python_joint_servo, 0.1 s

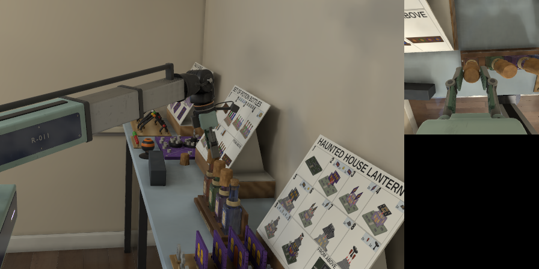R joints -40 96 158 158 -10 -85 40, 702 492 989, 26 0 -97, -1 -100 0, 37. Torso joints 633. Base. Camera 315 -989 1429, 22 94 -25, 98 -21 5
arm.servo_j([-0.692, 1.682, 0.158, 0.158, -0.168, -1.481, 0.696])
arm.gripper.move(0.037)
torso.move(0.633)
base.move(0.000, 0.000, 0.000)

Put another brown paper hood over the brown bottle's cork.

arm.servo_j([-0.692, 1.663, 0.157, 0.157, -0.168, -1.460, 0.699])
arm.gripper.move(0.033)
